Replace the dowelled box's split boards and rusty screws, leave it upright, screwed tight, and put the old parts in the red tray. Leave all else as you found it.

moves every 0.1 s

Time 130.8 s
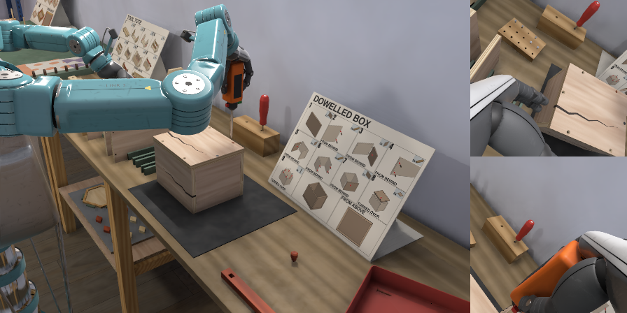C529 R500611533497600506562497578033t526522624i520572625m504569624e478585442 L433627547554544428465434434096t515512623i521394624m504394625e329593588

R500499500
hold
hold
R499499500
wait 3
R502501500
R503502500499500499500
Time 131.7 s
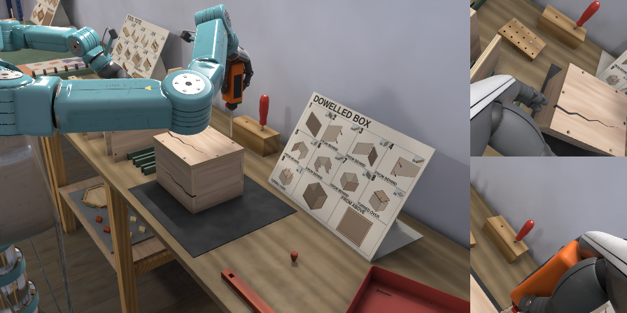C529 R500612534497600506562497578033t526522624i520572625m504569624e478585442 L433627547554544428465434434096t515512623i521394624m504394625e329593588

R502504500
R500504500
R500507499
R500508499
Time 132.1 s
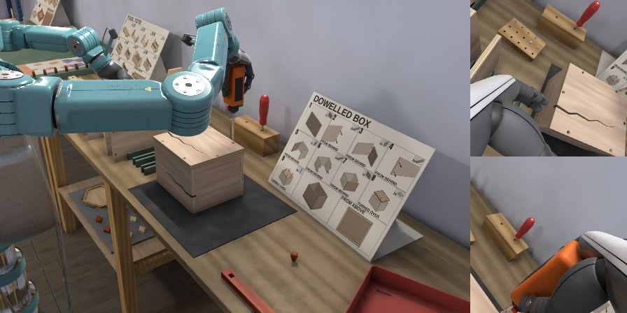C529 R500614534498600505562497578033t526522624i520572625m504569624e478586442 L433627547554544428465434434096t515512623i521394624m504394625e329593588

R500508500
R499507500
hold
R500507500
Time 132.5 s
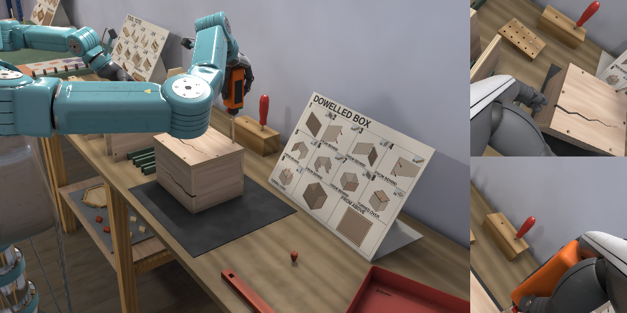C529 R500615533498600506562496578033t526522624i520572625m504569624e478587441 L433627547554544428465434434096t515512623i521394624m504394625e329593588

hold
Rt497536487m501492498
hold
R500506500
R500509500
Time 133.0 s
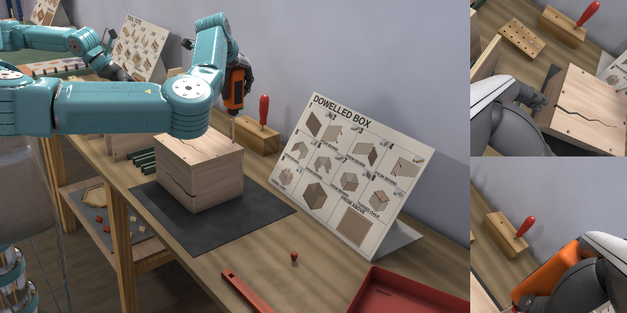C529 R500616534498600506563496578033t527522624i520572625m504569624e478587442 L433627547554544428465434434096t515512623i521394624m504394625e329593588

R500512500
R500515500
R500516500
R500517500t492536487
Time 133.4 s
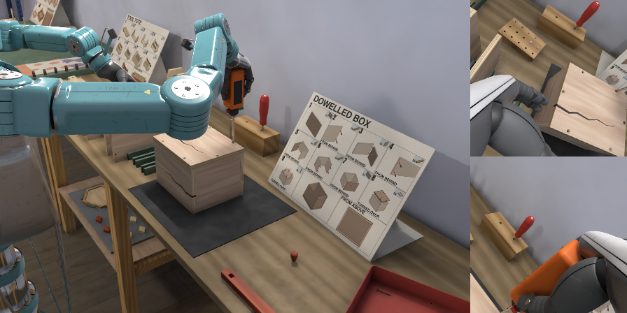C529 R500616534499600507563496577033t529522624i520572625m504568624e478588441 L433627547554544428465434434096t515512623i521394624m504394625e329593588

R500518500
R500519500
hold
hold
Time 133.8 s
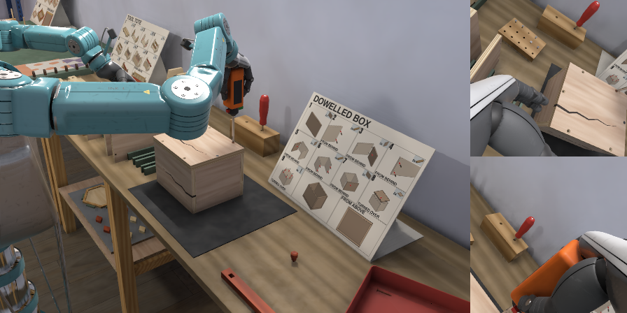C529 R500616534499600507563495577033t527522624i520572625m504568624e478588442 L433627547554544428465434434096t515512623i521394624m504394625e329593588

R501520499
hold
hold
hold
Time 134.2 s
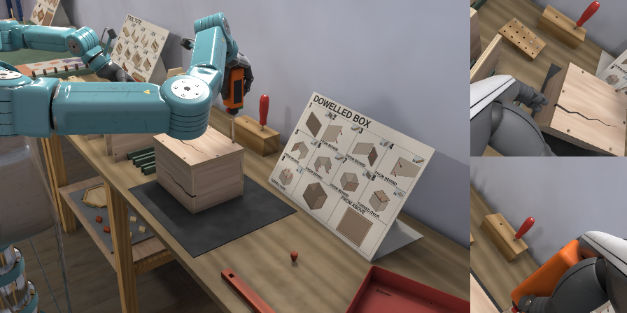C529 R500615534499600507563495577033t527522624i520572625m504568624e478588441 L433627547554544428465434434096t515512623i521394624m504394625e329593588

R501521500
R501521500
R501520499
hold
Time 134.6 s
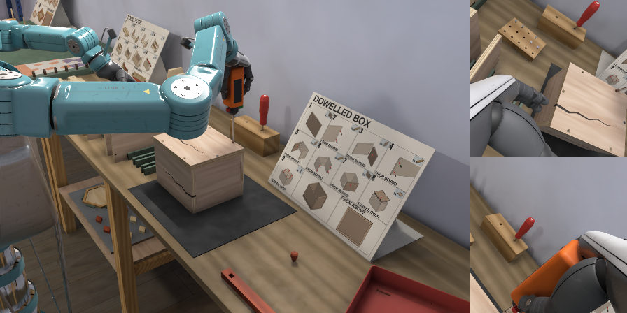C529 R500615534499600507563495578033t527522624i520572625m504568624e478588442 L433627547554544428465434434096t515512623i521394624m504394625e329593588

hold
hold
R501521500
R501521500
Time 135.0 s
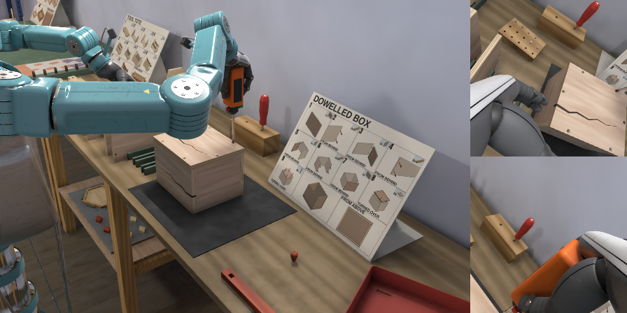C529 R500615534499600507563495578033t527522624i520572625m504568624e478587442 L433627547554544428465434434096t515512623i521394624m504394625e329593588

hold
R501521499
R501521499
R502521499
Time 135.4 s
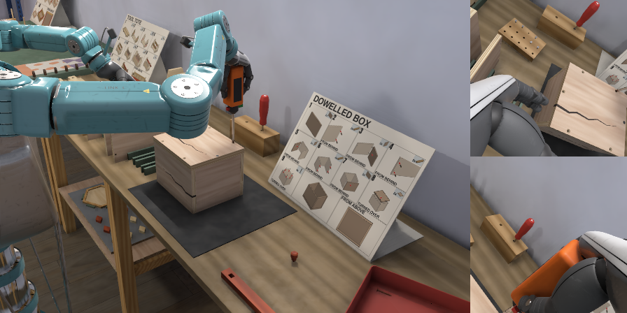C529 R500614534499600507563495578033t527522624i520572625m504568624e478587442 L433627547554544428465434434096t515512623i521394624m504394625e329593588

R502521499
hold
R501521500
R501521500
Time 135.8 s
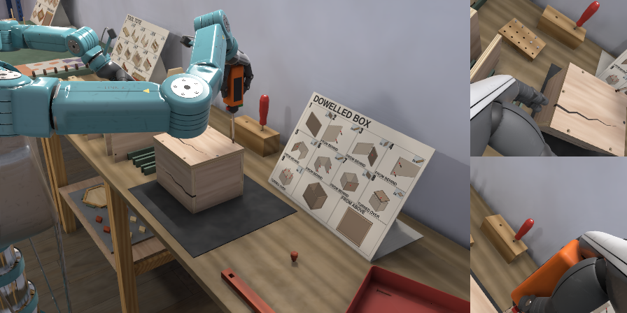C529 R500614534499600507563495578033t527522624i520572625m504568624e478587442 L433627547554544428465434434096t515512623i521394624m504394625e329593588

hold
R502521499
R502521499
R502521499
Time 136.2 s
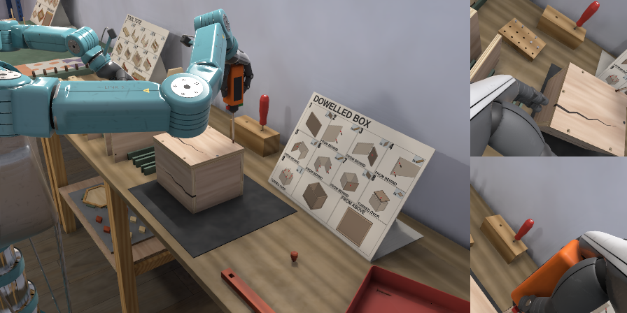C529 R500613534499600507563495578033t527522624i520572625m504568624e478587442 L433627547554544428465434434096t515512623i521394624m504394625e329593588

R501520499
hold
hold
R502521500
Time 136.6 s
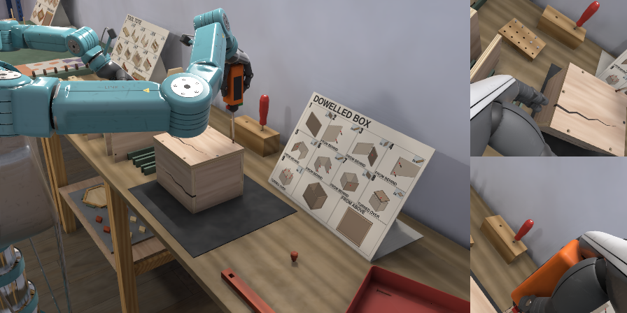C529 R500613534499600507563495578033t527522624i520572625m504568624e478587442 L433626547554544428465434434096t515512623i521394624m504394625e329593588

R502521500
R502520499
hold
hold
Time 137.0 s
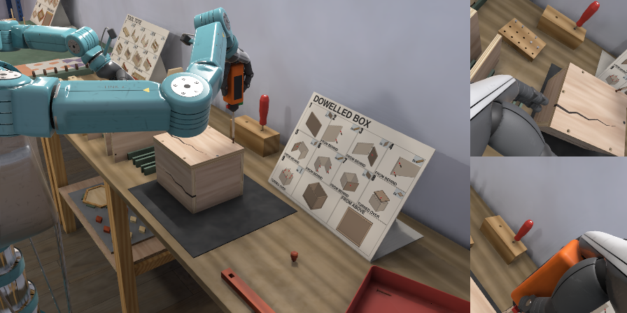C529 R500613534499600507563495578033t527522624i520572625m504568624e478587442 L433627547554544428465434434096t515512623i521394624m504394625e329593588

hold
hold
hold
hold
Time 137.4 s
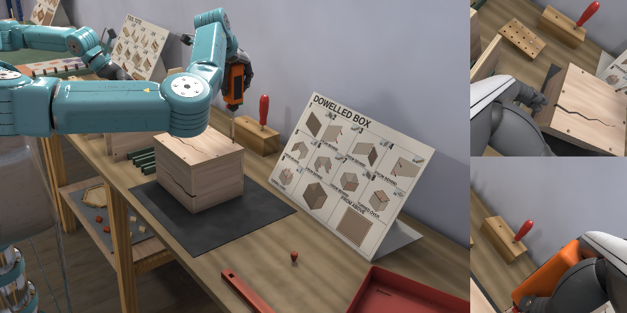C529 R500613534499600508563495578033t526522624i520572625m504569624e478587442 L433627547554544428465434434096t515512623i521394624m504394625e329593588

R501514499499500501500
R500507498500500500500
R500504499
R500502500
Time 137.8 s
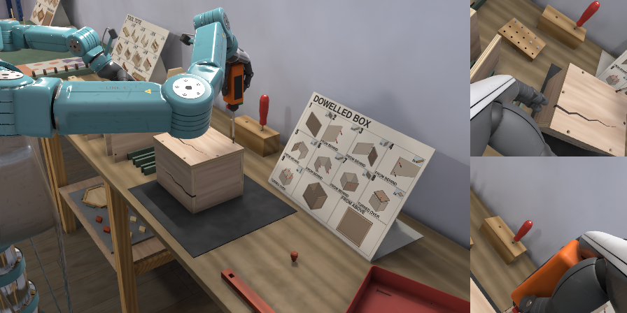C529 R500612533499600508563494578033t526522624i520572625m504569624e478587441 L433627547554544428465434434096t515512623i521394624m504394625e329593588

R500498500
R500494500
R500490500
R500486500
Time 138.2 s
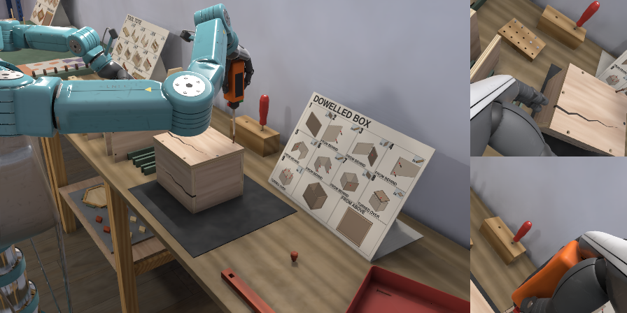C529 R500610533499600507563495578034t524522624i520572625m504570625e478586441 L433627547554544428465434434096t515512623i521394624m504394625e329593588

R499485500
R500486500
R500491500
R500496500
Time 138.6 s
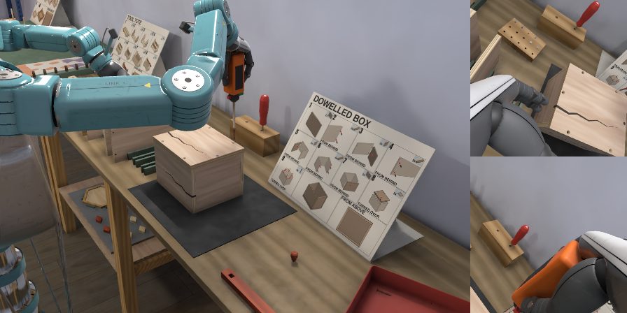C529 R500605533499600507563495578034t523522624i520572625m504570625e478583442 L433627547554544428465434434096t515512623i521394624m504394625e329593588

hold
Rt499536487m500490496
hold
R506496491501503500500
R518491474502507499500
